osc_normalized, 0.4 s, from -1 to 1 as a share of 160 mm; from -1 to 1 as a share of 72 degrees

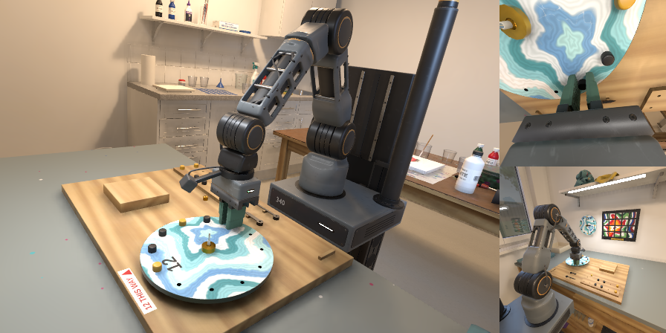R 473 72 62, -1 0 -100, -1 -100 0, 14. Base. Camera 858 517 393, -64 -69 -33, -75 65 12

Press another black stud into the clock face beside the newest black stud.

[0.001, 0.001, -0.024, 0.006, 0.000, 0.000, 0.45, 0.000, 0.000, 0.000]
